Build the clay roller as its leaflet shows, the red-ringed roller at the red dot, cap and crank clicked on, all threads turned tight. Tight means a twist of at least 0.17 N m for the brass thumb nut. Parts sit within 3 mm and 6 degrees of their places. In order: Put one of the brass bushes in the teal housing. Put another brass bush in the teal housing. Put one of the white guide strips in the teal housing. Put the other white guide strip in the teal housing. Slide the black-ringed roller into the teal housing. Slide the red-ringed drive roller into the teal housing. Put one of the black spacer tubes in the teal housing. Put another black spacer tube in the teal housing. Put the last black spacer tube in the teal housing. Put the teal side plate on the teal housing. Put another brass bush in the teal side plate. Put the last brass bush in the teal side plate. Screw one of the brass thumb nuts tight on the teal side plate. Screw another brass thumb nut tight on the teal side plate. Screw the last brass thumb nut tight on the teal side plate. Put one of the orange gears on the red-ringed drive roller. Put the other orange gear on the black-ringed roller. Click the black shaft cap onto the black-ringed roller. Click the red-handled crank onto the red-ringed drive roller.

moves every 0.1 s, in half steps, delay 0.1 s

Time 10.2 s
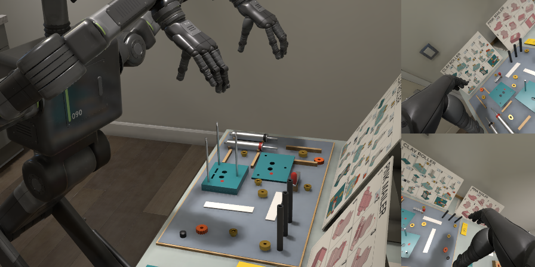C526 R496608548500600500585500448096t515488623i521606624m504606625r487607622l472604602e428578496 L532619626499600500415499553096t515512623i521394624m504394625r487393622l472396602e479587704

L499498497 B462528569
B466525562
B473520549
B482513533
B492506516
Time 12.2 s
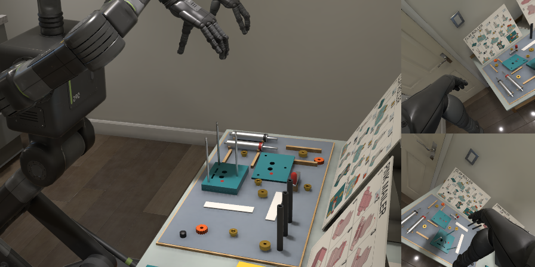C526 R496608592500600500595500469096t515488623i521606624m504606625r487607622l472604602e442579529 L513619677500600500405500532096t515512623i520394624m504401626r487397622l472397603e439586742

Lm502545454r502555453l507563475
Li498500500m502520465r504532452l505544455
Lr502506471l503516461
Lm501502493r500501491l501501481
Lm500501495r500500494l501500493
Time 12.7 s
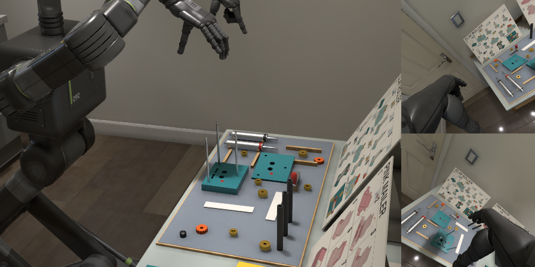C526 R496608592500600500595500468096t515488623i521606624m504606625r487607622l472604602e442579529 L513619677500600500405500532072t515512623i516395624m506456579r490460572l478461568e439586742

Rm500499500 Ll501500495
Ri498500500m500488501r500494501l500499500 Lr500500498l501500498
Ri496500500m500457488r500467498l502482507 Lr500500499l500500499
Ri495500500m501442464r502438474l505451500
Rm502455454r502444453l507437475
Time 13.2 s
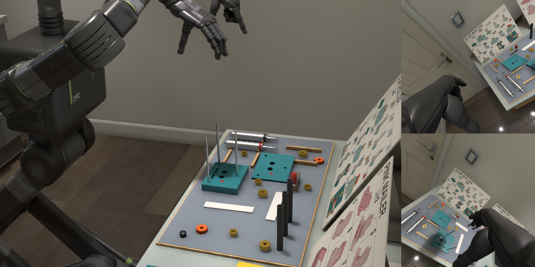C526 R496608592500600500595500468088t515488623i518605624m504577621r487585622l473594607e442579529 L513619677500600500405500532071t515512623i516395624m506457574r490460567l479461560e439586742

Ri498500500m502479465r503468451l505456455
Rm501495485l503483458
Rm501498493r500499490l500499479
Rm500500495l501500496
Rr501500498l501500498
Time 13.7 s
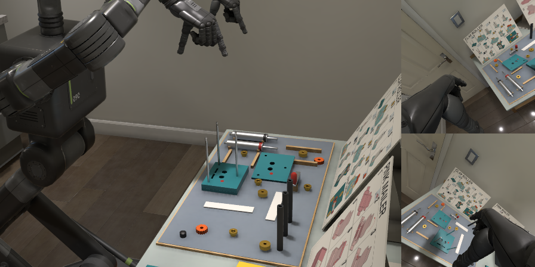C526 R496608592500600500595500468072t515488623i516605624m506543577r490539570l478538562e442579529 L513619677500600500405500532071t515512623i516395624m506457574r490460566l479461560e439586742

L499498502
Rr500500498 L501502511496500501500
L505506521492498504500e497530514
Rr500501499l500501499 L507510528487498506500e496542518
L510514533487500508500e498550518
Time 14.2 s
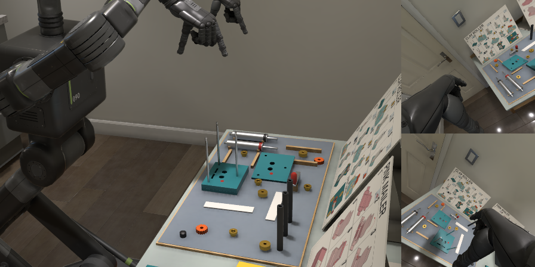C526 R496608592500600500595500468072t515488623i516605624m506544574r490539568l479538560e442579529 L514620679499600497405500531071t515512623i516395624m506457574r490460566l479461560e439590744

Rr500501499 L512522534482502509500e502566520
L515532531482506511500e509578518
L517540519479510512500e517584512
L518546504476516513500e528586504
L520550486476522513500e540590495
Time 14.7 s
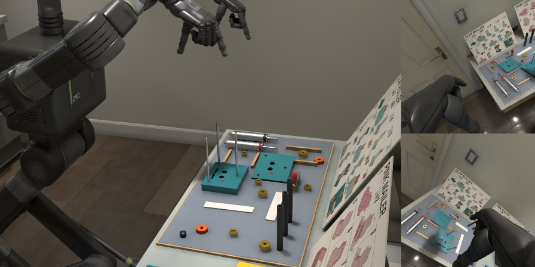C526 R496608593500600500595500469072t515488623i516605624m506544574r490540567l479539559e442579529 L517627686490598481407497535071t515512623i516395624m506457574r490460566l479461560e440605748

L520550467477528511500e554588485
L523548447480534510500e562584473
L523540428482540509500e573568460
L520532412485544506500e582558448
L515524402489544502500e582540442
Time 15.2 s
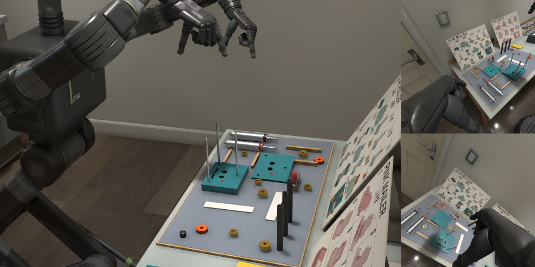C526 R496608592500600500595500468072t515488623i516605624m506544574r490540567l479539559e442579528 L522638675474592469419497559071t515512623i516395624m506457574r490460566l479461560e453625743

L510514398494546500500e579524438
L505504400496544499500e575508437
L501496405499542496500e568498437
L497494412502538494500e559492440
L495490424503534492500e551484446
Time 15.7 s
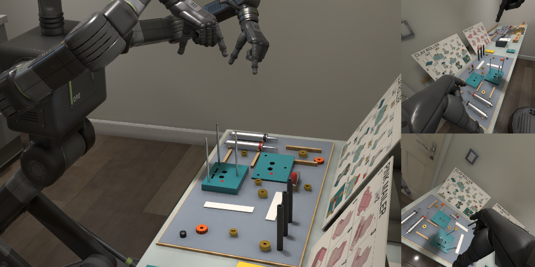C526 R496608592500600500595500468072t515488623i516605624m506544574r490540567l479539559e442579529 L524641652465591477446500584071t515512623i516395624m506457574r490460566l479461560e472630729

L494490437503528492500e538482456
L494490451504522495500e530484464
L495490466503514497500e519488475
L496494482501508498500
hold
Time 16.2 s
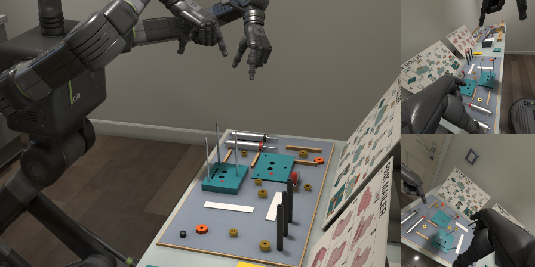C526 R496608592500600500595500468072t515488623i516605624m506544574r490540567l479539559e442578529 L524640640465593486463500593071t515512623i516394624m506457574r490460566l479461560e482626718

hold
hold
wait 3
L494496498
L494494498
hold
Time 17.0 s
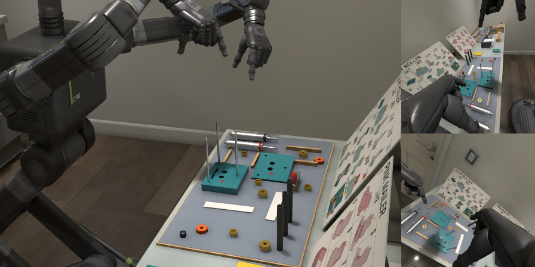C526 R496608592500600500595500469072t515488623i516605624m506544574r490540567l479539559e442579529 L524640640465593486464500593071t515512623i516394624m506457574r490460566l479461560e482626718

hold
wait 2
R496500501502500501500
R494502506508500503500
R493508514513498505500e501502498
R490512522521498507500e500506494
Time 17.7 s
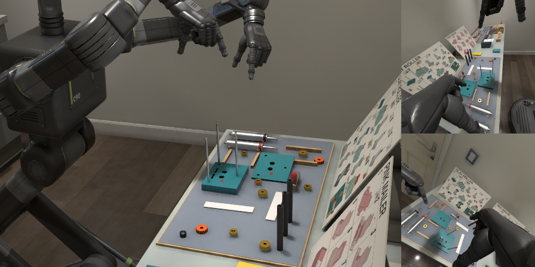C526 R495608593499600502595501469072t515488623i516605624m506544574r490540567l479539559e442579529 L523639640465593486464500593071t515512623i516394624m506457574r490460566l479461560e482626718

R485516531528498510500e499510489
R480518540537500515500e501516485
R477516547545500518500e501520484
R473512554552502522500e500518483
R466506560559506527500e498520480
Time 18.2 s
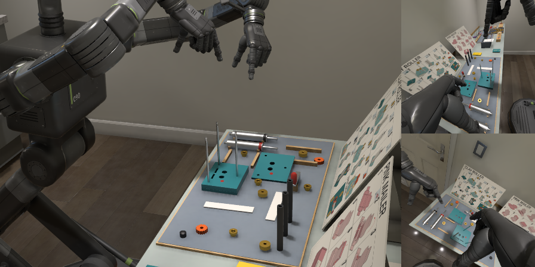C526 R492612602489596525594518472072t515488623i516605624m506544574r490540567l479539559e442581526 L523639640465593486464500593071t515512623i516394624m506457574r490460566l479461560e482626718

R462496567565508533500e499524478
R459484568572512538500e498530474
R460468567578516544500e497534472
R461452563583522552500e495534471
R468434555587526560500e495538471
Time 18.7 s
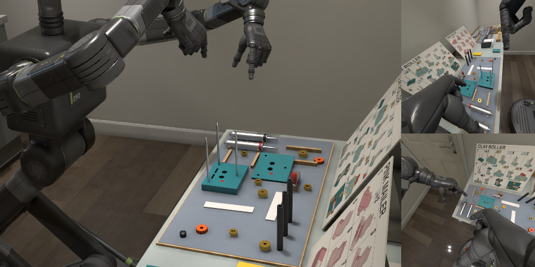C526 R483609619471564571582555484072t515488623i516605624m506544574r490540567l479539559e442587521 L523639640465593486464500593071t515512623i516394624m506457574r490460566l479461560e482626718

R479416543591530568500e492536470
R493402527592532576500e492540470
R510392508593536585500e490542469
R531388485595538592500e490544469
R552392461595538599500e486544468
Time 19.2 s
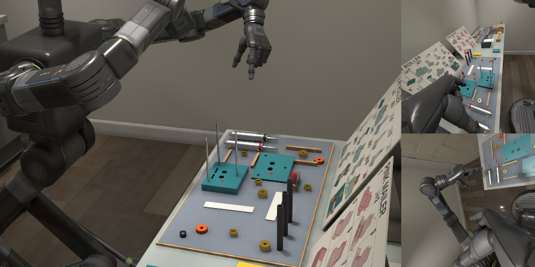C526 R480587630479485596538590523072t515488623i516605624m506544574r490540567l479539559e440595514 L523639640465593486464500593071t515512623i516394624m506457574r490460566l479461560e482626718

R570404438597538606500e485546469
R586422416597536612500e485544471
R599450397595536616500e484544473
R606482382594534619500e480542472
R606516376592534619500
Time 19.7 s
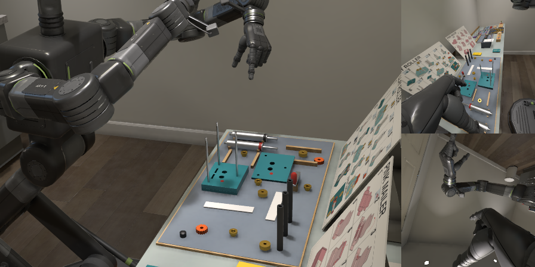C526 R500565614547433557484557580072t515488623i516605624m506544574r490540567l479539559e436604507 L523639640465593486464500593071t515512623i516394624m506457574r490460566l479461560e482626718

R597552373590534620500
R586586373588534619500e480540478
R571610370583538614500
R554626368577540607500
R535630362567544599500e470530477
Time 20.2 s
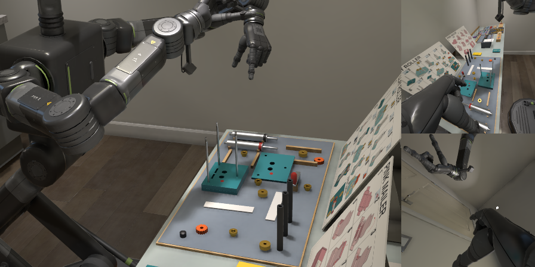C526 R526581583600492502495474596072t515488623i516605624m506544574r490540567l479539559e431613501 L523639640465593486464500593071t515512623i516394624m506457574r490460566l479461560e482626718

R516628357555544593500e464526475
R496626359546542588500e460524474
R476616367541536582500e460520475
R460608384537530576500e461518478
R446596401536524572500e462516481
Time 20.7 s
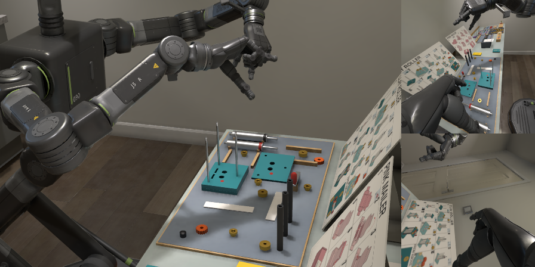C526 R529614550574566484556454569072t515488623i516606624m506544574r490540567l479539559e423619495 L523639640465593486464500593071t515512623i516394624m506457574r490460566l479461560e482626718

R432584421534518567500e462512481
R424570438533512562500e465512484
R420554451533506558500
R420542462532502554500
R421532471530500547500
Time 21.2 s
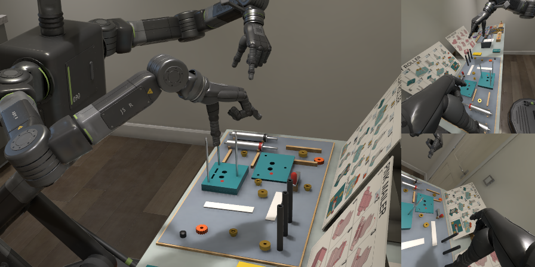C526 R512635532527596500583477550072t515488623i516606624m506544574r490540567l479539559e414623490 L523639640465593486464500593071t515512623i516394624m506457574r490460566l479461560e482626718

R427520479528498541500
R429512484525496536500 L498498499
R437504487524494529500
R446500490521494524500
R454496492518494521500
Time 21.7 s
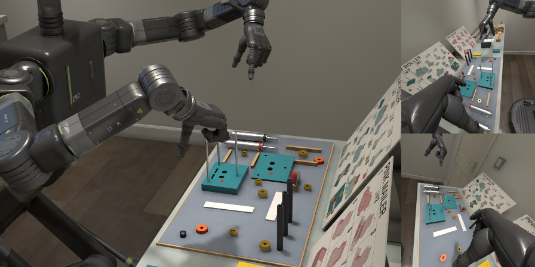C526 R495640527496598520587494548072t515488623i516606624m506544574r490540567l479539559e407624487 L523639640465593486464500593071t515512623i516394624m506457574r490460566l479461560e482626718

R461494495514494515500
R470494496511496512500
R480496497507498509500
hold
R496498501
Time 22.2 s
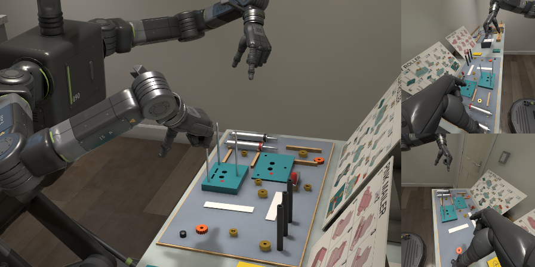C526 R485639526481593532586500552072t515488623i516606624m506544574r490540567l479539559e404624487 L523639639465593486464500593071t515512623i516394624m506457574r490460566l479461560e482626718

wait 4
R497496501
hold
R496496501
hold
hold
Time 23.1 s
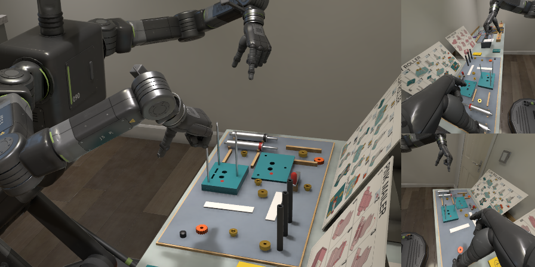C526 R485639526480593532586500552072t515488623i516606624m506544574r490540567l479539559e404624487 L523639639465593486464500593071t515512623i516394624m506457574r490460566l479461560e482626718

hold
Rt500505501i500496501 Lt500495501i500504501
R499498502t500510501i500490501 L499498504t500490501i500510501
R499498502501500498500t500510503i500491503r500500499 L499498504503500499500t500490503i500509503l500500499
Rt500525502i500475503m500500497r500500497l500500498 Lt500475502i500525503m500500498r500500498l501499498
Rt500502500i500498500m501500500r500500499l500499500 Lt500498500i500502500m500499500r500499500l501500500
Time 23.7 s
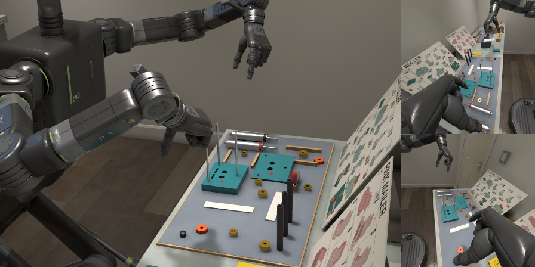C526 R485639526481593532586500552058t515497625i515597626m506544574r490540566l479539559e404624486 L523639640465593487464500593058t515503625i516403626m506457574r490460566l478461560e482626718

Rt500517500i500482500m500500499r500500499l500500499 L496498499t500483500i500518500m500500499r500500499l500500499
Rt501530496i502472494m500500497r500501498l500501498 Lt501470496i502528494m500500497r500500497l500500498
Rt503548490i504454487r500500497l501500497 Lt503452490i504546487r500500497
Rt500493499i499506498m500500502r500500502l500500502 Lt500507499i499494498m500500502r500500501l500500501
Rt499475501i498528502m500500502r500500502l500499503 Lt499525501i498472502m500500502r500500502
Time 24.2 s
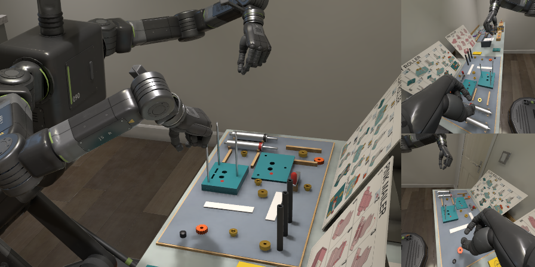C526 R485639526481593532586499552000t516540622i517551621m506544570r490540563l479540556e404624486 L523639640465593487464499593000t516460622i517449621m506457571r490460563l479461557e482626718

Rt499465502i498537503m500500502r500500502l500500502 Lt499535502i498463503m500500502r500500502
Rt500477499i500524500m500500502r500500501l500500501 Lt500523499i500476500m500500501r500500501
hold
Rt500493500m500500501 Lt500507500
Ri500502500 Li500498500
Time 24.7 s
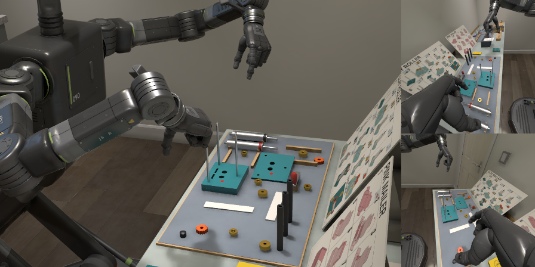C526 R485639526481593532586500552054t515500624i515594625m506543574r490540566l478539560e404624486 L523639640465593487464499593054t515500624i515406625m506457574r490460566l478461559e482626718

L499498504
hold
hold
hold
L498508495501500496500t500498500i500503500
L495520490501500490500t500492500i500508500
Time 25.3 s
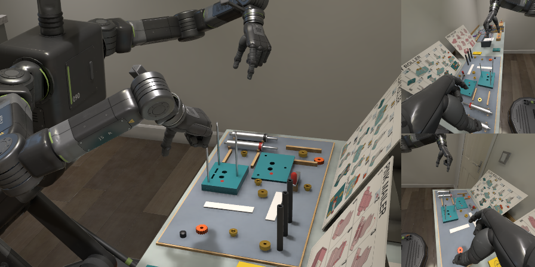C526 R485639526481593532586500552056t515498625i515595625m506544574r490540566l478539560e404624486 L523639640465593487464499593056t515502625i515405625m506457574r490460566l478461559e482626718

L493540478505498480500t500489500i500512500
L491556471508496471500t500489500i500511500
L489570464512496466500t500490500i500512500
L490574463512496464500t500490500i500512500
L490576461511496463500t500491500i500511500
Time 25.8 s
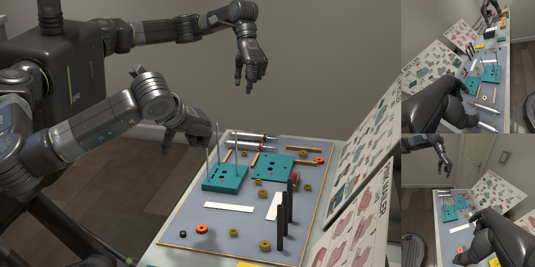C526 R485639526481593532586500552056t515498625i515595625m506544574r490540566l478539560e404624486 L523652634484598493462500592033t515488625i515421626m506457574r490460566l478461559e480629720

L488578460511496463500t500491500i500506500
L488578460511496463500t500497499i500506499
L488578460512494464500t502481495i503522494m500500498r500500498l501500498
L490576461512494464500t500498500i500501500m500500501r500500501l501500500e507528481
L490578461512494464500t501490498i501508498m500500499r500500499e509534474
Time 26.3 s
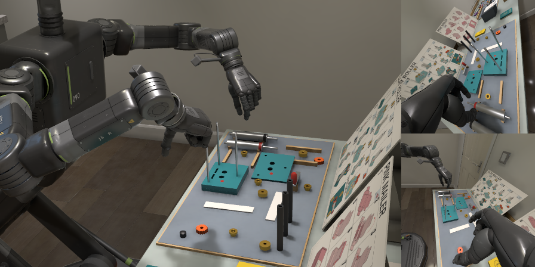C526 R485639526481593532586500552056t515498625i515595625m506544574r490540566l478539560e404624486 L522670625513599503459502591008t516472623i517441623m506457573r490460565l479461558e480635718

L490574463511496463500t499506502i498488503m500500501r500500501
L491570465511496468500l500500501
L492552474509496475500
L494536481506496483500
L498516493502498488500
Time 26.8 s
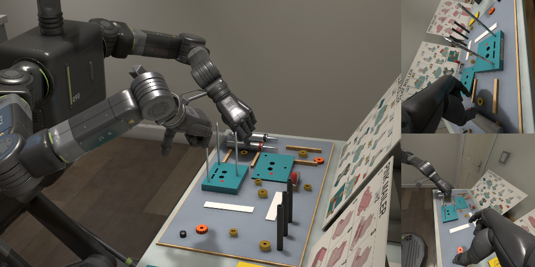C526 R485639526481593532586500552056t515498625i515595625m506544574r490540566l478539560e404625486 L521686617536593513456505590016t515475624i515431626m506457574r490460566l479461560e482644711

L498506499t500501500
L499498502501500498500
L499498502
hold
hold
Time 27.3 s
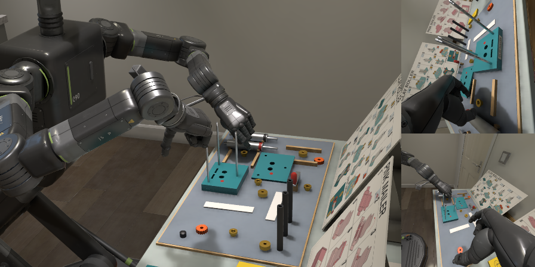C526 R485639526481593532586499552056t515498625i515595625m506544574r490540566l478539560e404625486 L521688617539591514456505590017t515476624i515430626m506457574r490460566l479461560e482647710

hold
L499510502
L499522502
L499532502
L499530502t500498500i500504500
L500520500t500495500i500506500
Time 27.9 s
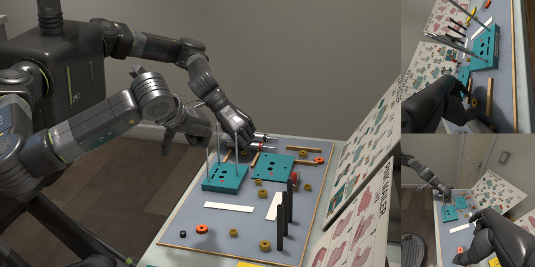C526 R485639526481593532586499552056t515498625i515595625m506544574r490540566l478539560e404625486 L521692617539591514456505590017t515476624i515430626m506457574r490460566l479461560e481648710

L497510501i500506500
L497502501t500496500i500507500
Lt500496500i501507500
L499498502t500496500i501507499
Lt500499500i501504499
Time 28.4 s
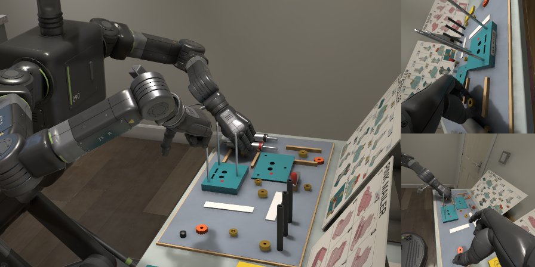C526 R485639526481593532586499552056t515498625i515595625m506544574r490540566l478539560e404625486 L521694616539591514456505590008t515471624i516439626m506457574r490460566l479461560e480650709

Lt501493498i501508497m500500499r500500499l500500499
Lt501488496i501512496m500500497r500500497l500500497
Lt502486496i502512496l501500497
Lt501486496i502513496m500500497r500500497
Lm500500497r500500497l501499497
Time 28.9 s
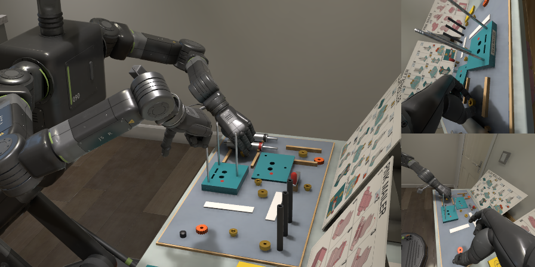C526 R485639526481593532586499552056t515498625i515595625m506544574r490540566l478539560e404625486 L521694617539591514456505590006t515470624i516441626m506456571r490460563l479461557e480650710

L500494500m500500497
L498486499m500500497r500500497
L496466494500498500500m500500497r500500497l500500498
L489442483
L481418468500496500500t502487496m500500497r500499498l500500498e529472466
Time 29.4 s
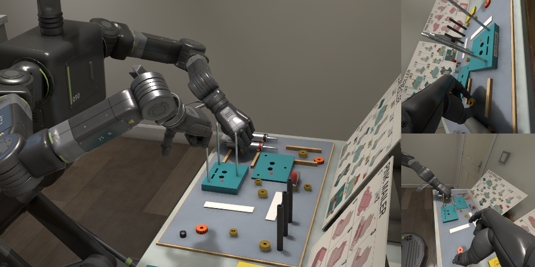C526 R485639526481593532586500552056t515498625i515595625m506544574r490540566l478539560e404625486 L521691616539591514455505589006t515470624i516441626m507456567r491460559l479460554e481649709

L474404453500494500500e538468445
L471398443500490500500e545468427
L467398438499490502500m500499498r499499499l500499499e542468415
L467400436500490500500e541464406
L464402433500490500500e535458398
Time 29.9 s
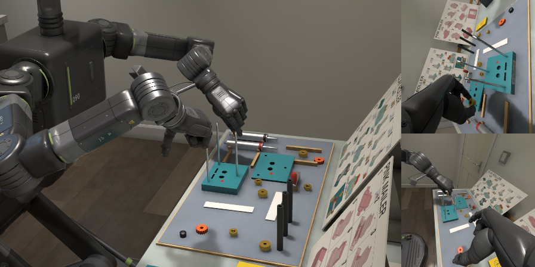C526 R485639526481593532586500552056t515498625i515595625m506544574r490540566l478539560e404625486 L515669604537591516450505586006t516470624i516441626m507456564r490459557l479460552e489642696

L463422430500490500500r500499499l500499499e528464395
L460446425500488500500e518472392
L466494433500490500500
L475544451500492500500
L486584474
